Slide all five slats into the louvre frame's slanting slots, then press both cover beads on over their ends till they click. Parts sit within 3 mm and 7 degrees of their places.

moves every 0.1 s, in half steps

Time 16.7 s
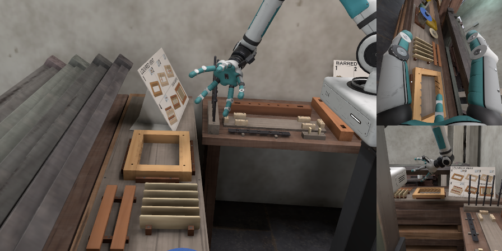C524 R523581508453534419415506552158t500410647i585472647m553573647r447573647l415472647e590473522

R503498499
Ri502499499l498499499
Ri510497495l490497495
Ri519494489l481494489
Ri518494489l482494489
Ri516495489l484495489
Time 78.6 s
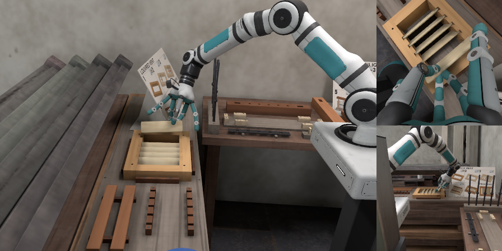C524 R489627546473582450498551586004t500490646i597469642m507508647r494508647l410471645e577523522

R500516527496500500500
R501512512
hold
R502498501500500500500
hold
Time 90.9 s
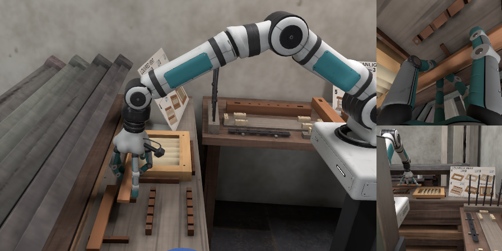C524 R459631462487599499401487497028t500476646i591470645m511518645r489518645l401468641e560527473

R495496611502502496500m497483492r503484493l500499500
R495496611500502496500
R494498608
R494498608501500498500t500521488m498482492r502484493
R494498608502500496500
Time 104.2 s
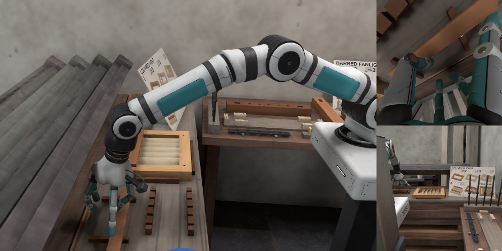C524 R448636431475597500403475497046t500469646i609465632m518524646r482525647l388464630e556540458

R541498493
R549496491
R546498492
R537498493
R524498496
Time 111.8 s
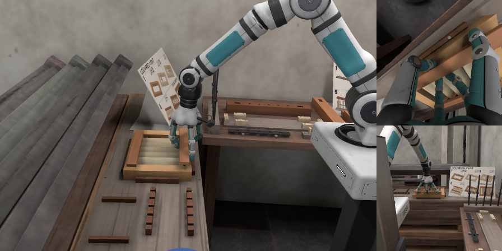C524 R499634514492600500400492497029t500475646i589471645m513517645r487517646l402468641e580507494

R502502514504502497500
R503504513504502497500
R501504507m505484495
R502504501
R502504501
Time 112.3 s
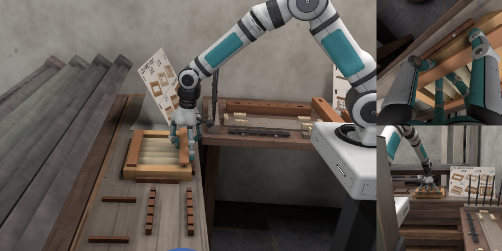C524 R499635517493600502400493498029t500475646i589471645m513517646r487517646l402468641e579508495

R503504499
R502504501
R502504501r495483494
R502504501
hold
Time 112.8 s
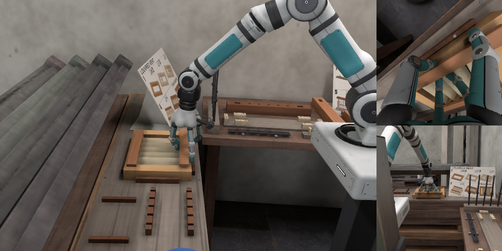C524 R499636517494600502400494498030t500475646i589471645m514517646r487517646l402468641e579509495

hold
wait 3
R502504501t500513494m499494497r500493497l499500499
Rt500501500m500499500r500499500l499500500
Rt500499500m501500500r499500500
Rm501500500r499500500
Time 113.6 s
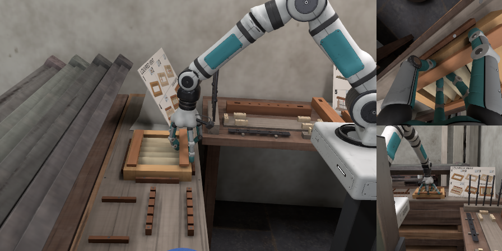C524 R499636517494600502400494498031t500475646i589471645m513519646r488519646l403468642e578509495

Rt500499500m502500500r498500500
Rt500498500l501500501
Rt500494500i502500499m504503499r496503499l500500501
Rt500492501i512496493m505505499r494505499l493498495
Rt500491501i510497495m505506499r494505499
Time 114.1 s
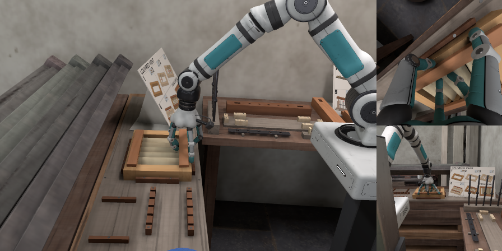C524 R498637517494600502400494498039t500472645i592470644m517522646r484522646l401468641e578509495

Rt500492502i517494489m502503500r497503500l488496490
R504496500i514495489m500501501r500501501l491497493
R503482499t500502501i512496491l493498494
R504476500t500504500l494498494
R507478499t500504500m499500500l496499496
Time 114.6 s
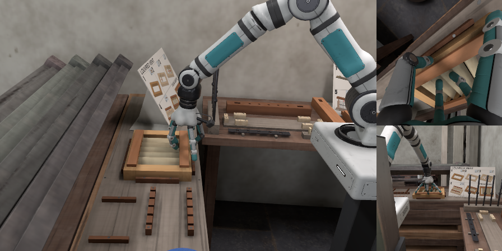C524 R499634517493600502400493498047t500467647i612464630m519525647r482525647l390464632e580507495

R507486499i501500499
hold
hold
R502498501
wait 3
Rt500504500m498497500r502497500
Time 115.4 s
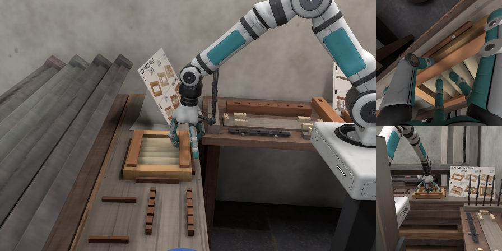C524 R500633516493600502400494498046t500469647i612463629m518525647r482525647l387463629e581506494

Rt500505500m497496500r503496500
Rt500505500r503496500
Rt500505500m497496500r503496500
Rt500505500m497496500r503496500
Rt500505500m497496500r503496500
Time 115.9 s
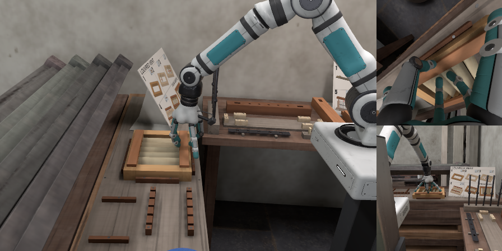C524 R500633516493600502400494498033t500477647i612463629m514520647r486520647l387463629e581506494

Rt500505500m497496500r503495500
Rt500505500m497496500r503495500
Rt500505500m497496500r504495500
Rt500506500m497496500r504495500
Rt500506500m497495500r504495500
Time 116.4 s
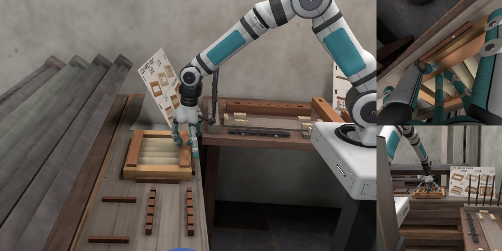C524 R500633516493600502400494498016t500485647i612463629m510514647r491513647l387463629e581506494

Rt500506500m497495500r504495500
Rt500506499m497495499r504495499
Rt500506499m496495499r504494499
Rt500505500m496495500r505494502
Rt500504500m496496500r504495502
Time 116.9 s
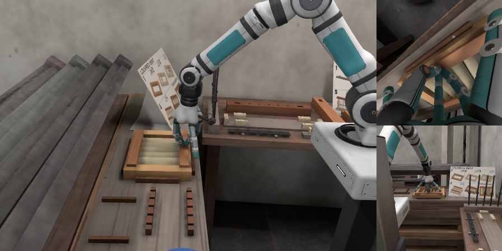C524 R500633516493600502400494498002t500493647i612463629m507508648r494507651l387463629e581506494

R502502501t500503500m495495502
R502510501t500505498m494494499r507492496
R502516501t500509494i494502505m493492493r509490493l506502505
R504524500t500505498m496498495r506495497
R506528501t500505498i494502505l506502505
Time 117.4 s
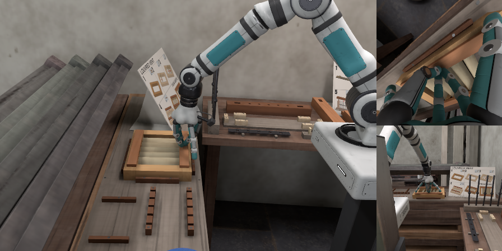C524 R499633517492600503400492498000t500494647i608465633m507505648r495503650l392465633e580507494

R507534499i495502504m495498496l504501504
R507536499t500504497m495498497l504501503
Rt500515490m489489491r511488491
Rt500529477i497501503m481479480r520476479
Rt500538465i494502504m476472470r526467468l506502504
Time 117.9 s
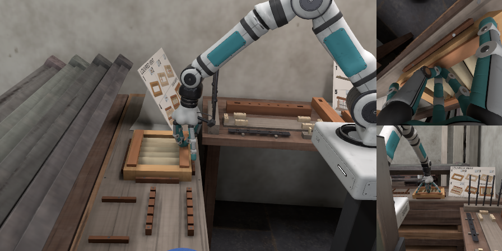C524 R499634517491600503400491498000t500494647i604466636m507504647r496502649l397466637e580507494

R507534499i494502504r526468468l506502504
Rt500537466i494502504m477475471l506502504
Ri493502504l507502504
Ri493502504l507502504
Rl507502504
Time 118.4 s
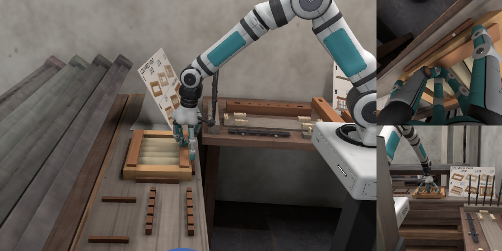C524 R499634517491600503400491498000t500494647i593470643m506502646r496502649l406469643e580507494

R508522497t500532472i499500500m481480477r521475477l502501501
R510502498t500508489i509497494m495499492r508492490l492498495
R517474497496500500500t500479499i513496492m511520501r491516498l484495490
R529444494496500509500t500465502i514496491m516528502r480530499l487496491
R545422491497498519500t500469503i511496491m514525503r481530499l486495489
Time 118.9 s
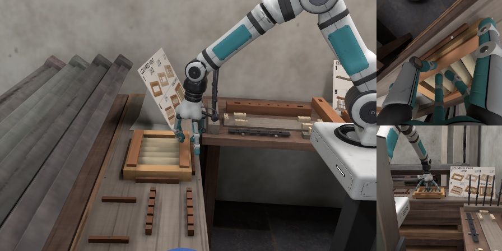C524 R503626516488599501401488498036t500471647i605466636m516520646r486518648l395466636e586503493

R558418486498498526500t500478501i509497492m512520501r484524499
R558426486497500525500l494498495
R550438489498500523500t500495500i503499497r496505499l497499498
R538454492498498517500i501499499
R527468495499498511500i501500500m501501500
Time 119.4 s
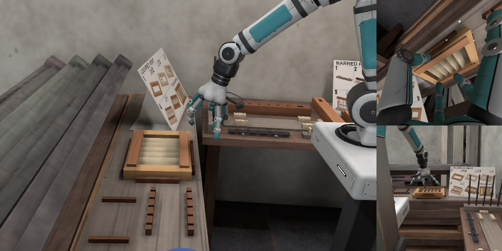C524 R515609512467595500405467497070t500457647i612463629m525535646r475534646l387463629e612491487

R514482498497500505500
R507494499
hold
R502500501500500500500
hold
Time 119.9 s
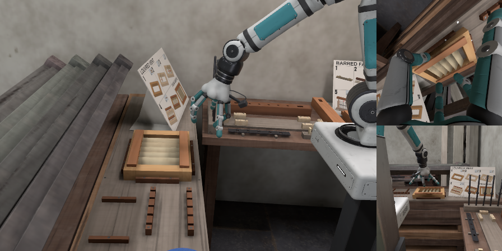C524 R516608512466594499406466497070t500457647i613464629m525535647r475534646l387463629e616490486

hold
hold
hold
hold
hold
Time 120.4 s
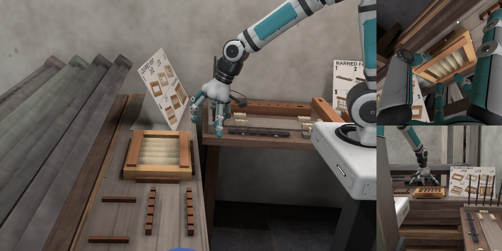C524 R516608512466594499406466497070t500457647i613464629m525535647r475534646l387463629e616490486

done
